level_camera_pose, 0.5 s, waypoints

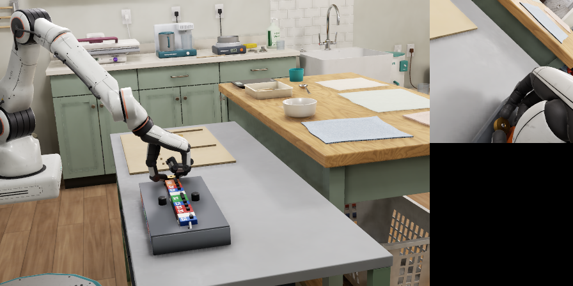R -158 552 1541, 0 100 0, 90 0 44, 8, tips 24 45 154, 25 88 156, 9 62 104, -14 57 93, -30 56 84. Base. Camera 605, -1 27 96, 100 5 0
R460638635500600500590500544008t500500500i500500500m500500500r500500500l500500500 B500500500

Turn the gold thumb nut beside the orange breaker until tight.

R460638635499600500599501516000t503521490i504479489m500499491r500501492l501501493
